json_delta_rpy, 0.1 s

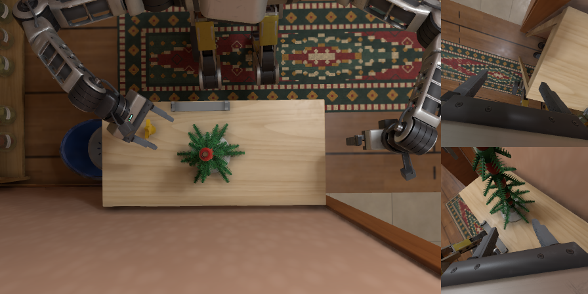R 417 -235 969, 39 57 -72, 81 -58 -3, 72. L 476 318 923, 0 0 -100, 0 -100 0, 110. Camera 478 -62 1836, -1 -2 -100, 7 100 -3

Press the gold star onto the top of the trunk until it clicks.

{"right": {"position": {"x": -2.9, "y": -11.3, "z": -10.1}, "rotation": {"roll": 0.5, "pitch": -0.5, "yaw": 3.5}}}
